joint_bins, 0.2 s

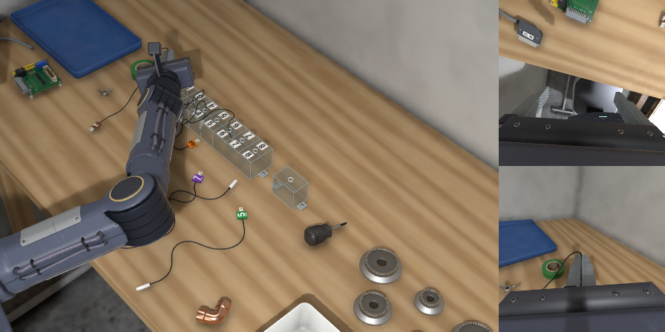R joints 29 61 56 78 -35 2 -47, 737 -74 121, 77 60 -22, 64 -73 23, 0. L joints -28 12 -13 97 -17 77 20, 409 180 150, 0 0 -100, 0 -100 0, 110. Torso joints 372. Camera -227 -1017 1191, 55 41 -72, 61 -79 2

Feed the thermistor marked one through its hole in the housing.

130 132 129 131 119 115 119 6 128 128 128 128 128 128 128 255 128
